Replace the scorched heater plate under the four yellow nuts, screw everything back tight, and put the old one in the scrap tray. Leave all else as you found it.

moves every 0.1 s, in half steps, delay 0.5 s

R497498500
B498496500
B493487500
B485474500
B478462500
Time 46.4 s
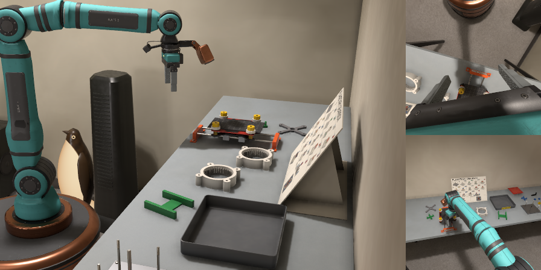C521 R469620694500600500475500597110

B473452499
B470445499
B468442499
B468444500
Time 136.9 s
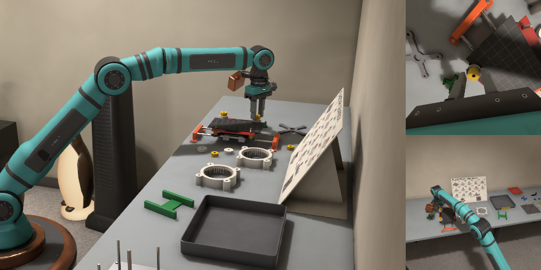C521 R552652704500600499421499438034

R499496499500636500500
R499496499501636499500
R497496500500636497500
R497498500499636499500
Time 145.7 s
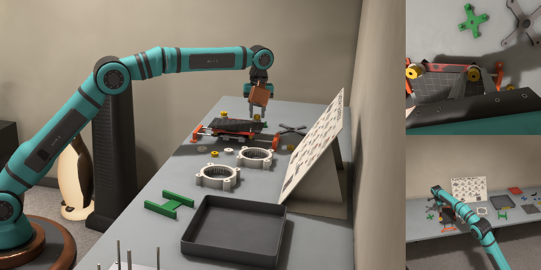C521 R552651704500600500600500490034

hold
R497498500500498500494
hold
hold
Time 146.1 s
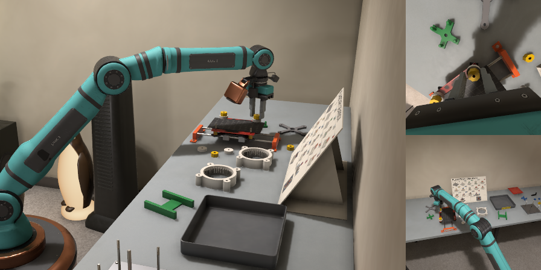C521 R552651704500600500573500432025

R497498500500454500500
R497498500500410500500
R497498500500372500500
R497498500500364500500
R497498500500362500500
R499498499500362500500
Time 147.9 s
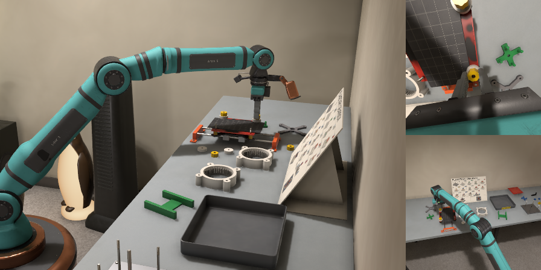C521 R552651703500600500509500600024

R500498503501362501500
R500498503501362501500
R500498503501362501500
R499498504501362501500
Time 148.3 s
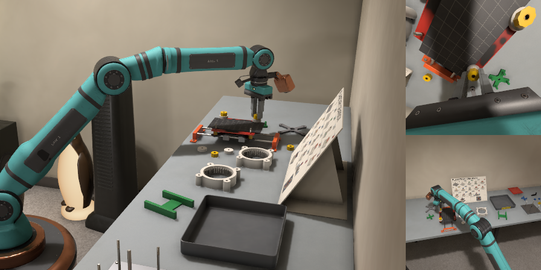C521 R552651703500600499434500575024

R497498503501362501500
R497498503500362500500
R497498503500360500500
R497496503500362500500
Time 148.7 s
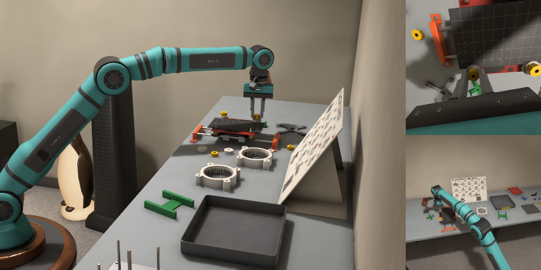C521 R552651703500600500400500503024

R497498503500382500500
R497498503500418500500
R496498502500454500500
R496498502500480500510
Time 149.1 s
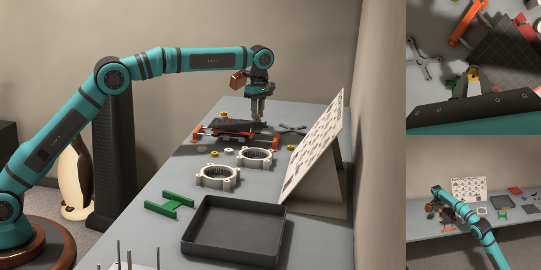C521 R552651703500600500429500429024

hold
hold
R499496499500530500500
R499496499500572500500
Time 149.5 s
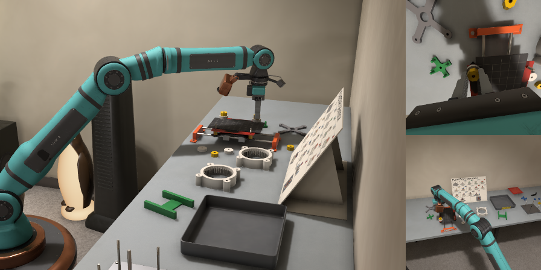C521 R552651703500600500493500400024

R499496499500612500500
R497496500500630500500
R499498499500636500500
R499498499500636500500
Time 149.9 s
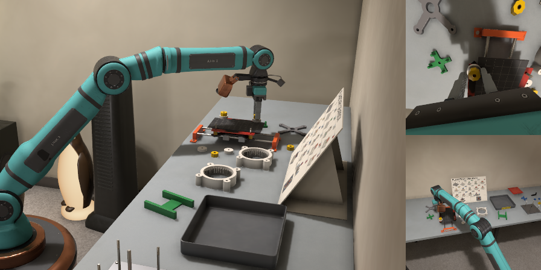C521 R552651704500600500502500400034

R499498499501638499500
R499496499501636499500
R497496500501636499500
R499498499501636499500
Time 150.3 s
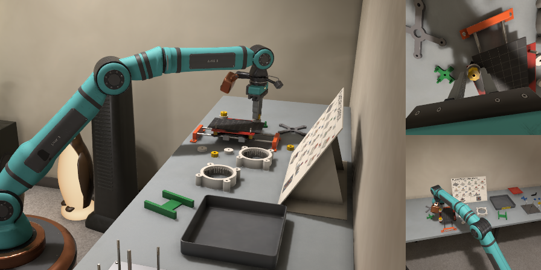C521 R552651704500600500452500412034

R499498499500636500500
R499498499500636500500
R497496500500636500500
R497498500501636499500
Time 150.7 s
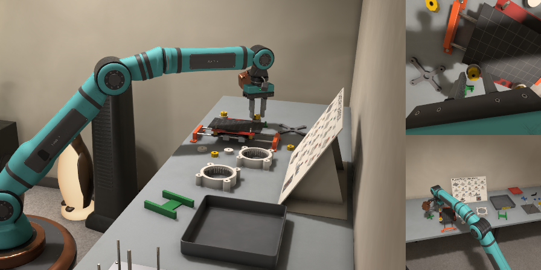C521 R552651704500600500403500474034

R497496500500636497500
R499498499499636499500
R499498499500636500500
R499498499500636500500
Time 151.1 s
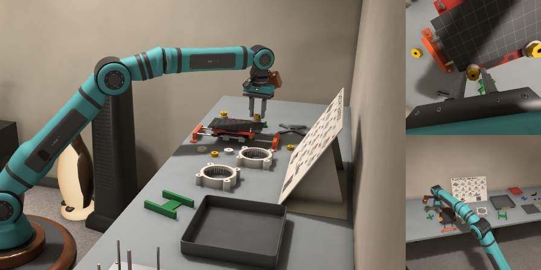C521 R552651704499600500414500552034

R499496499500636500500
R497496500500636500500
R499498501500636500500
R497498500500636500500
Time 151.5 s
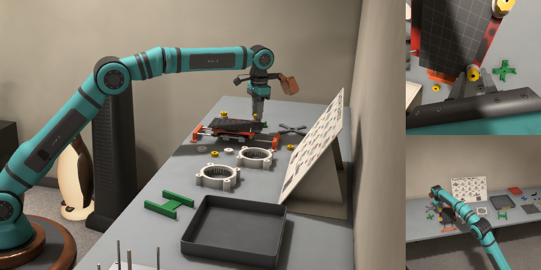C521 R552651704500600500478500598034

R497498500499636501500
R499498499499636501500
R499498499499636501500
R499498499500636500500
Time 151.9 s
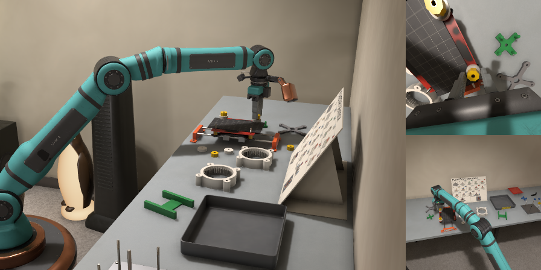C521 R552651704500600500555500583034

R497496500500636500500
R497496500500620500500
R499496499500578500500
R499498499500536500486
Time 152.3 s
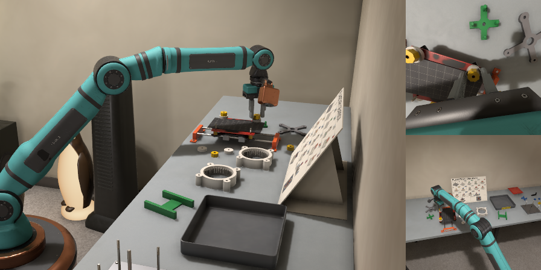C521 R552652704500600500598500518034

hold
hold
hold
hold
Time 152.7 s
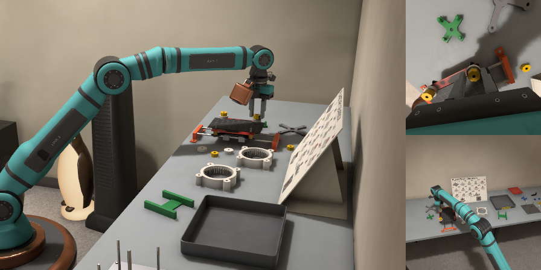C521 R552651704500600500582500443034

R497498500501500501494
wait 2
R497498500500452500500
R497498500500406500500
R497498500500368500500
